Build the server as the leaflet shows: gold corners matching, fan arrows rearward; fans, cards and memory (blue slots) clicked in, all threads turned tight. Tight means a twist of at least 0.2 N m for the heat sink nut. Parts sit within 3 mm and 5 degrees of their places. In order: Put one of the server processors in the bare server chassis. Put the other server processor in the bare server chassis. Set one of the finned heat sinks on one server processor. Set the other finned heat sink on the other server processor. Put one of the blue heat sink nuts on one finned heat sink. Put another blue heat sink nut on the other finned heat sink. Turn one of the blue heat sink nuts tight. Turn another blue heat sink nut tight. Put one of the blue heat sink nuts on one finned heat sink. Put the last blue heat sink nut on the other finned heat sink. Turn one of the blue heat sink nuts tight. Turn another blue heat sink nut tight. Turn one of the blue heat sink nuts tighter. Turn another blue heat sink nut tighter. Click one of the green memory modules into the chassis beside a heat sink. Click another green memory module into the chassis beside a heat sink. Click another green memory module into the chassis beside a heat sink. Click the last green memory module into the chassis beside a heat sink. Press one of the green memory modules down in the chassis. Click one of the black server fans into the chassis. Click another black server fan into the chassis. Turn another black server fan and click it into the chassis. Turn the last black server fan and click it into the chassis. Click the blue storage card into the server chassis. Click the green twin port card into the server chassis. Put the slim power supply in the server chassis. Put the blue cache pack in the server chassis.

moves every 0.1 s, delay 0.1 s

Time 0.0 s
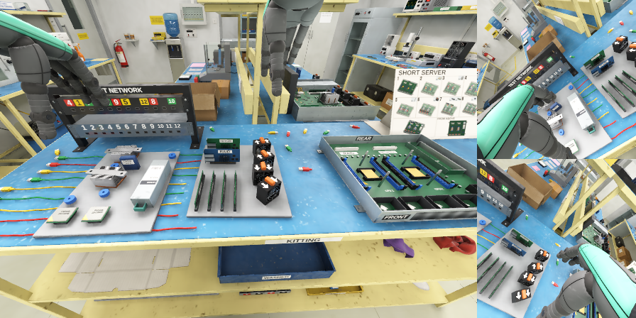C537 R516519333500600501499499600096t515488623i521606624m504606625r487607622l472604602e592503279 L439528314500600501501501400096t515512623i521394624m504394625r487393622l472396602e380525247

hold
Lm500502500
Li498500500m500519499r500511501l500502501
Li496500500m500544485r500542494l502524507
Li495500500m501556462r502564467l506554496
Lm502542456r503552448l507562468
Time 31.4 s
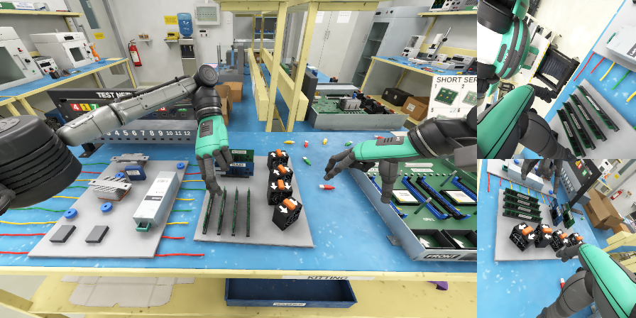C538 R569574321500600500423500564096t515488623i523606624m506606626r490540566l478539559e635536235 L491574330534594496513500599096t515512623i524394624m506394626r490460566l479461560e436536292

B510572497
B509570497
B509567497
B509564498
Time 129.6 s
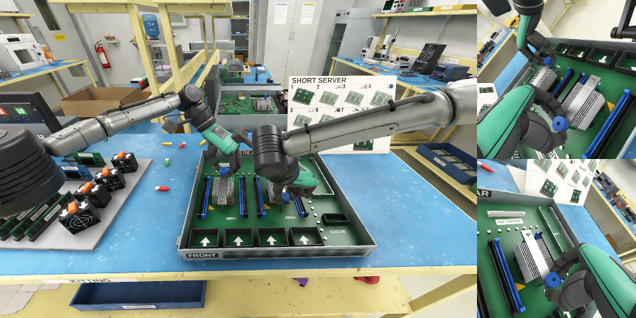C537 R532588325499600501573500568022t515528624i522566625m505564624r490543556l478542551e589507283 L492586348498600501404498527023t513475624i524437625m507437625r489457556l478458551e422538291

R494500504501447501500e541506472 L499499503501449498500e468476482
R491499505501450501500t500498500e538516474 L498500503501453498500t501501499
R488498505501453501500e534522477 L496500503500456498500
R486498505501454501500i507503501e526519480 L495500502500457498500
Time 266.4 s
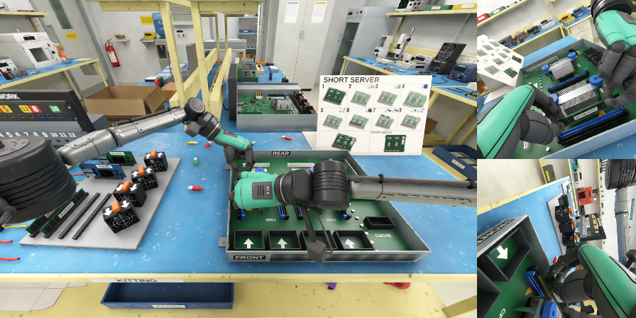C537 R506589322485579559401488490000t515540625i525553625m507553625r490543556l478542551e615536270 L506588347518595474402517495000t514460624i522446625m506446625r490460560l479460554e428542292

Rt498513495i497494497m499495497 Li499513495r500499497l500500498
Rt500501500i500501500m499500500
Rt500499500m500501500
Rt500498500i500501500m500501500 Lr499499499l500499499
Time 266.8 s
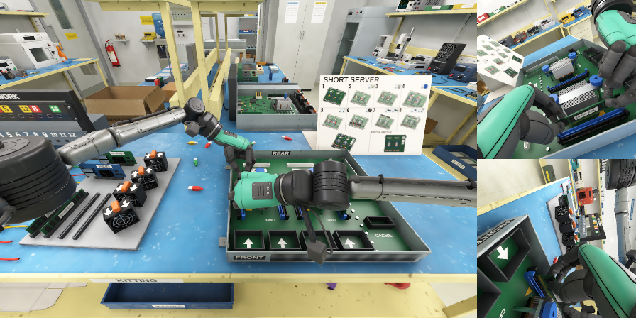C537 R506589322485579559401488490001t516538625i525554626m506555626r490543556l478542551e615536270 L506588347518595474402517495000t515460624i524447626m506446625r491459557l479460552e428542292

Rt500498500i500502500m501502500
Rt500498500i500503500m500503500
Rt500494500i500507500m500507500r500498504l500499502 Lr500499499l500499499
Rt499496500i499505500m500505500r500499503l501497503
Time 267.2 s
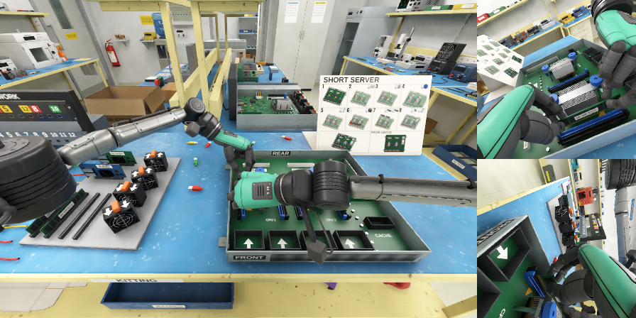C537 R506589322485579559401488490006t516536625i525557626m507557626r490543556l478542551e615536270 L506588347518595474402517495000t515460624i524447626m506446625r490458557l479459551e428542292

Rr500498507l501498505
Ri499501500l500499503
Rr500500504l500500502
Rr500500502l500500502
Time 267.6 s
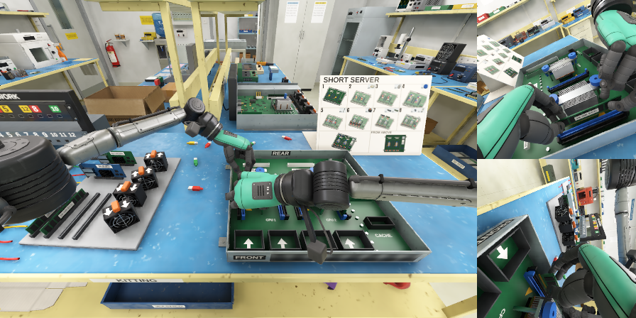C537 R506589322485579559401488490014t515532625i524561626m507562626r490541563l478539556e615536270 L506588347518595474402517495000t515460624i524447626m506446625r490457556l478458551e428542292

Rr500500502
hold
R499500500499500499500r500500502l501500502
R499501501497502497500
R499501501495503495500
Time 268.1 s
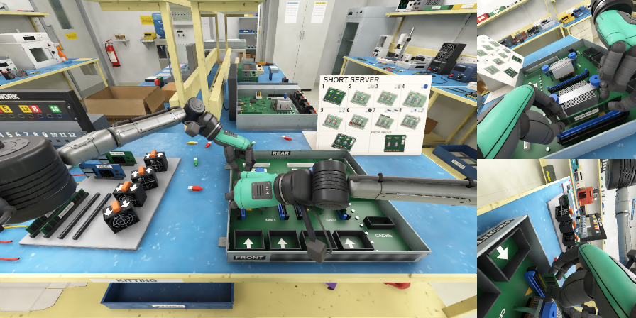C537 R506589322486580559401489490015t515532625i524562626m507562626r490541565l479539559e614536270 L506588347518595474402517495000t515460624i524447626m506446625r490457556l478458551e428542292

R499501501493505493500r500499500
R499501501493505492500
R499500501494504494500
R500500501496502496500
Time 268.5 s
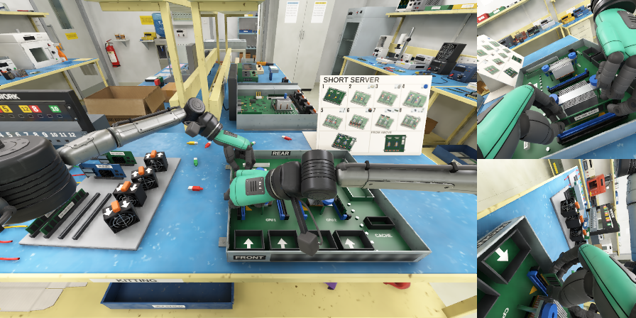C537 R506590323497586552400498498015t515532625i524562626m507562626r490540566l479539559e611533274 L506588347518595474402517495000t515460624i524447626m506446625r490457556l478458551e428542292

R500500500
hold
hold
Rt500507500i500494500m499494500
hold
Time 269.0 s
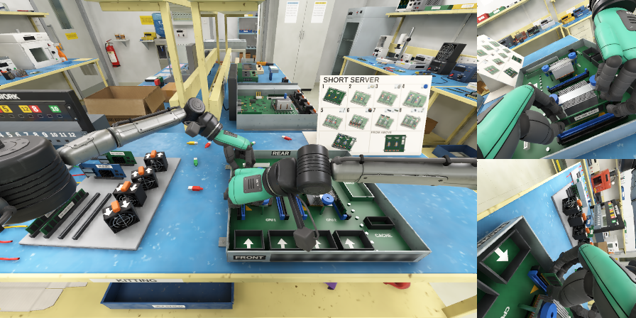C537 R506590323500587550400501499014t515532625i524561626m507561626r490540566l479539559e609532276 L506588347518595474402517495000t515460624i524447626m506446625r490457556l478458551e428542292

Rt500507499i499494499m500494499
Rt500507499i499493499m500494499
Rt501506498i499497499m500497498 Lt504475489i496514494r500499500
Rt502515495i499494498m499493497r500501498l500500498
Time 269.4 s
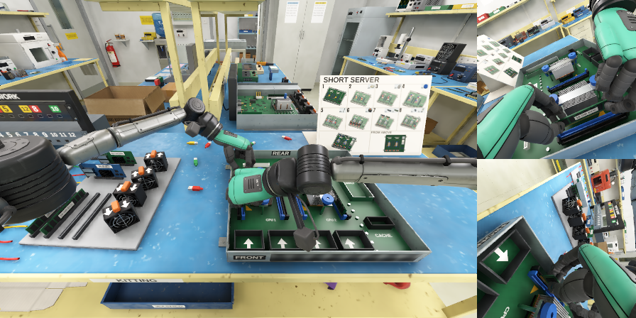C537 R506590323500587550400501499002t515539625i524555626m507555626r490540566l479539559e609532276 L506588347518595474402517495000t515460624i524447626m506446625r490457556l478458551e428542292

Rt503524489i498490495m499490494r500500497
Rt503526488i497488495m499488494l501500497
Rr500500497
Ri497488495m499488493r500500497l501501497
Rr500500497
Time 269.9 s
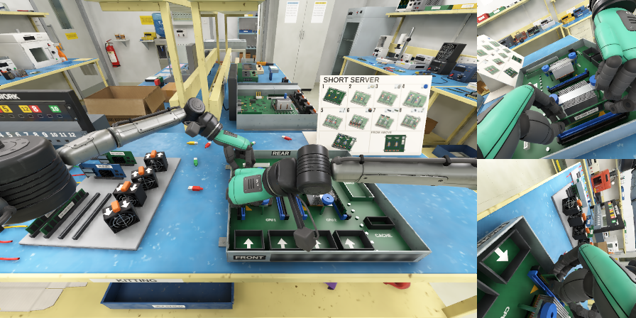C537 R506590323500587550400500499000t515541624i523555625m506555625r490540563l479539557e609532276 L506588347518595474402517495000t515460624i524447626m506446625r490457556l478458551e428542292

Rr500500497l500500498
Rm499488494r500500497l500500498
R500501500500500501500 L500501500500500501500
R500503500500500503500 L501503500500500503500
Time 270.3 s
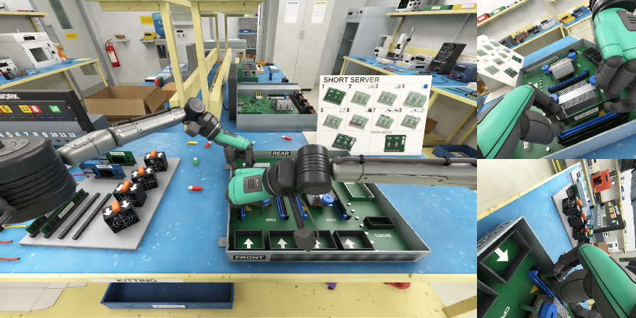C537 R506590323500587550400500499000t514541624i524555625m505555625r491540559l479540553e609532276 L506588347518595474402517495000t515460624i524447626m506446625r490457556l478458551e428542292

R500506500500500503500r500501498l500501499 L501506500500500503500
R501508500500500502500 L501508500500500502500
R500508500 L500509500
R500507500r499501499l500501499 L500507499
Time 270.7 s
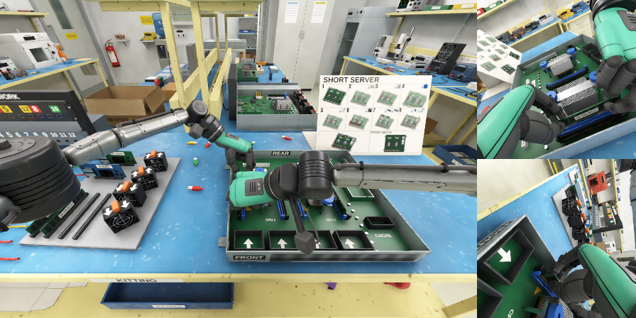C537 R506593323497587549400497499000t514541624i524555625m505555625r491541557l479541552e610534275 L506591347515595474401514495000t515460624i524447626m506446625r490457556l478458551e429543292

R500505500 L499505499
hold
Rt504524489r500502499 L500503500
hold
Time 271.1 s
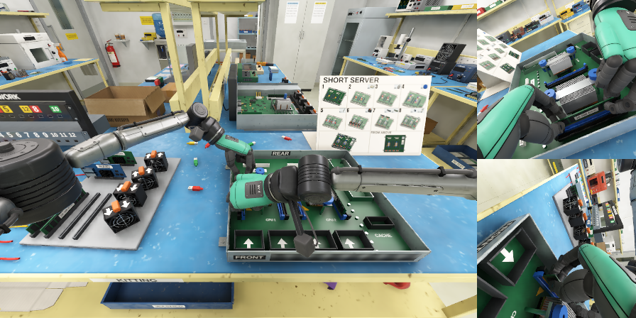C537 R506595323496587550400497498000t514541624i524555625m505555625r490541556l478542551e610535275 L506592347515595474401514495000t515460624i524447626m506446625r490457556l478458551e429544292

hold
R500501500 L500502500
R500502500 L500503500
R500504500 L500505500
R500506500 L500506500
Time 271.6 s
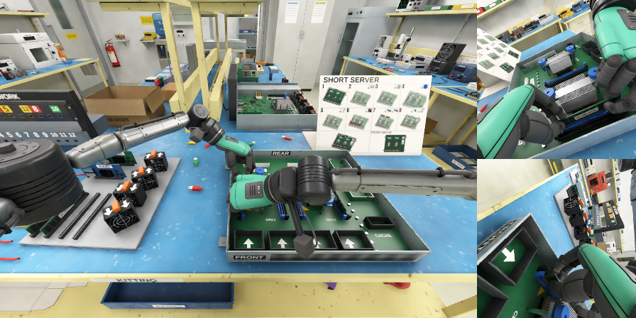C537 R506595323497587549400497499000t514541624i524555625m505555625r490543556l478542551e610536275 L506593347515595474401514495000t515460624i524447626m506446625r490457556l478458551e429544292

R500507500 L500507499
R500509500 L500509499
R500511500 L500511499e500501500
R500512500 L500512500
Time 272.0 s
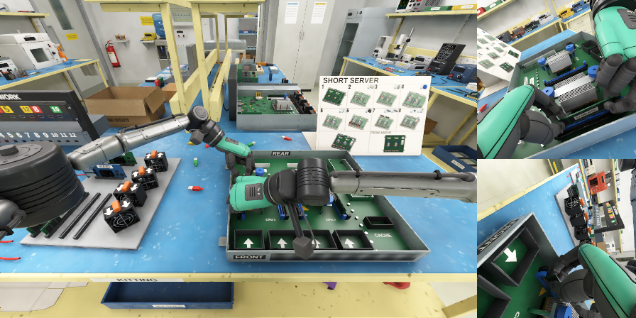C537 R505596323496586550400497499000t514541624i524554625m505555625r490543556l478542551e610537276 L506594348515595474401514494000t515460624i524447625m506446625r490457556l478458551e430545293

L501511500
R501507501
R501504501 L500506500
R501501501 L500503500
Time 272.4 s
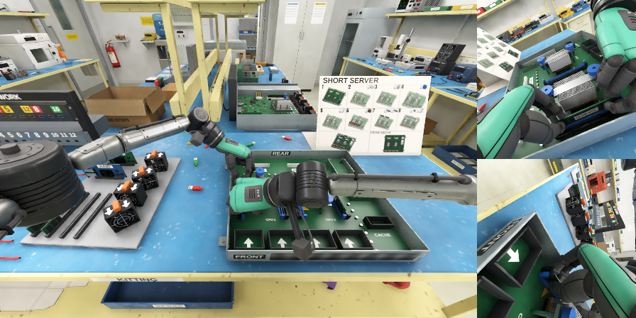C537 R505598324496586550400496499000t513541624i523553625m505554625r490543556l478542551e610537276 L506595348516595474401515494000t515460624i524447625m506447625r490457556l478458551e430544293

R500500501 L500501500i496514493m499511495
R500499501 L500500500
R500498500 L500499500
R500497500 L500498500
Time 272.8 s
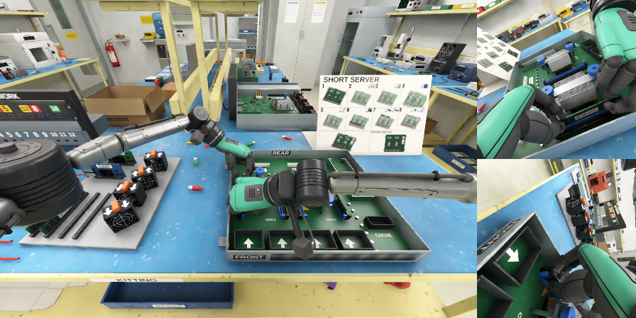C538 R505597323497587549400497499000t514541624i524554625m505555625r490543556l478542551e609537275 L506595347515595474401514495000t515460624i525447625m506446625r490457556l478458551e430544292

hold
hold
R500497500
hold
L500498499
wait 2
Rt502519492i498491496m500491495 Lt503481492i496511495m500508495
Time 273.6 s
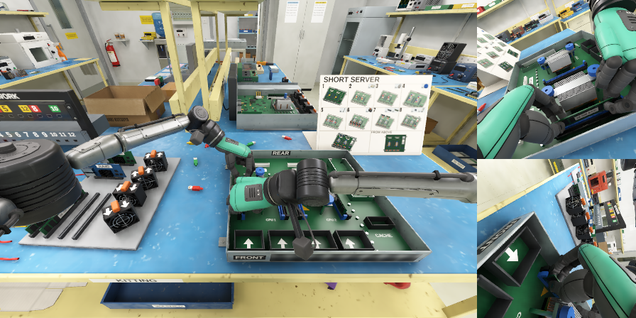C538 R505597323497587549400497498000t515541624i524554625m505555625r490543556l478542551e610537275 L506595347515595474401514495000t515461624i524447625m506446625r490457556l478458551e429544292

Rt501506498i499497499m500497499 Lt501493498i499504499m500503499
Rt500499500i500501500m500501500 Lt500501500i500499500m500499500
Rt500499500i500501500m500501500 Lt500501500i501499500m499499500
Rt499499500i500502500m500502500 Lt500501500i500498500m499498500
Rt499498500i500502500m500502500 Lt500502500i500498500m500498500
Ri500502500m500502500 Lt500503500i500497500m500497500
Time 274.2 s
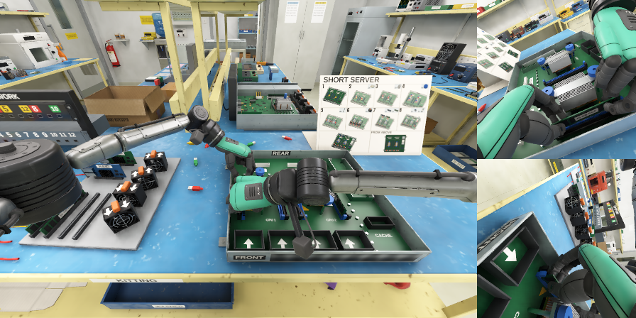C537 R505596323497587550400497499004t515538625i524557625m505557626r490543556l478542551e610536275 L506594347515595474401514495004t515463625i525445626m506444626r490457556l478458551e429544292

Rm500501500
Rt500498500r500499502l500499503 Lt501501500i500498500m500498500r500502503l500501503
Rm501500500r500498506 Lr500501503
Rr500499505l501498506 Li499499500r500502506l501502506
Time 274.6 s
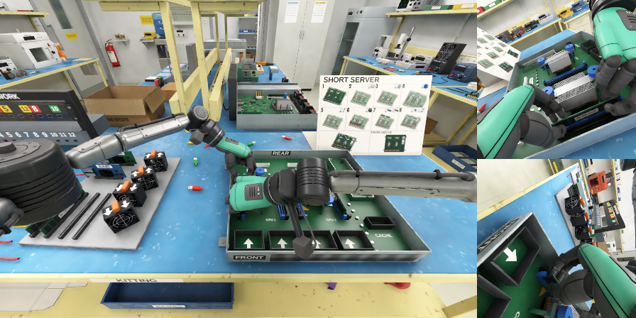C537 R505596323497587549400497499008t514536625i524558625m505559626r490542557l478541552e610536275 L506594347515595474401514495009t515466625i525442626m506441626r490458557l478459552e429544292

Rt501499500r500499503 Ll500501503
R500499500r500498504l500500503 L500498500
R500493500l500500502 L500489500r500500502l500500502
R501484500r500499503l500500502e500489499 L499478500r500500502
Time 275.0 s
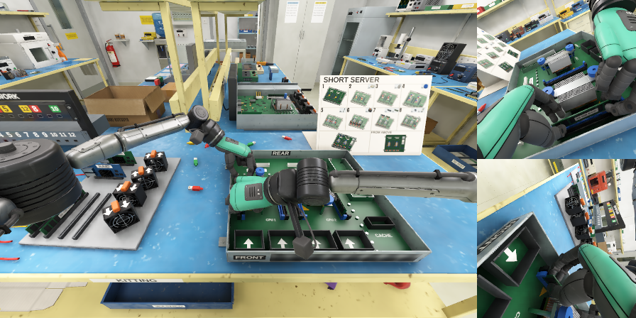C538 R506596323497587549400497499009t515535625i524558625m506559626r490540563l478540557e610536275 L506594347515595474401514495009t515465625i524441626m506441626r490459562l478460556e429544292

R501472500r500500502 L493464497501498501500
R502464502500501500500 L485457493502496501500r500500502l500500502
R508461508500502499500r500501501 L468465487503491502500e454477483
R515463514500503498500 L452480481504487503500l501500501e439479470
